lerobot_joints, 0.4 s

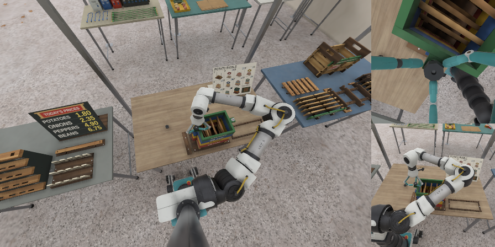R joints 127 54 -112 118 -71 87 61, 408 -177 256, 0 0 -100, -100 2 0, 39, tips 0 -26 168, 22 13 167, -22 13 168. Torso joints 308. Base. Camera 97 -24 1052, 42 -11 -90, -26 -97 0
{"j1.pos": 127.0, "j2.pos": 54.2, "j3.pos": -112.0, "j4.pos": 118.2, "j5.pos": -71.1, "j6.pos": 86.5, "j7.pos": 60.7, "grip.pos": 22, "thumb_x.pos": 0.0, "thumb_y.pos": -25.9, "thumb_z.pos": 167.5, "index_x.pos": 22.0, "index_y.pos": 12.6, "index_z.pos": 167.5, "middle_x.pos": -22.2, "middle_y.pos": 13.2, "middle_z.pos": 167.7, "t1.pos": 307.6, "forward.pos": 0.0, "left.pos": 0.0, "turn_left.pos": 0.0}

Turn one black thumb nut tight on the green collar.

{"j1.pos": 122.7, "j2.pos": 55.0, "j3.pos": -106.9, "j4.pos": 118.1, "j5.pos": -72.6, "j6.pos": 89.0, "j7.pos": -0.3, "grip.pos": 22, "thumb_x.pos": 0.0, "thumb_y.pos": -26.1, "thumb_z.pos": 167.5, "index_x.pos": 22.3, "index_y.pos": 12.7, "index_z.pos": 167.6, "middle_x.pos": -22.4, "middle_y.pos": 13.4, "middle_z.pos": 167.8, "t1.pos": 308.4, "forward.pos": 0.0, "left.pos": 0.2, "turn_left.pos": 0.0}
